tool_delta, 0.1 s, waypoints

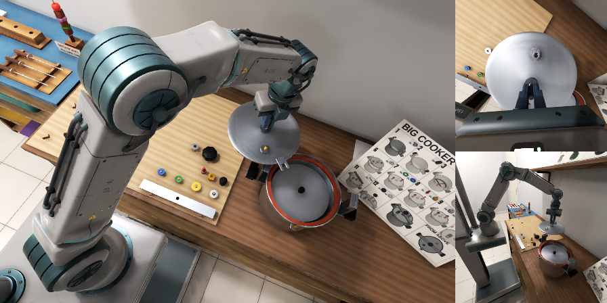R 180 583 400, 0 100 -1, 97 0 24, 9. Base. Camera 1626, 10 88 46, 99 -11 0

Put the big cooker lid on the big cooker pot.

R425538495500500536491 B500500500
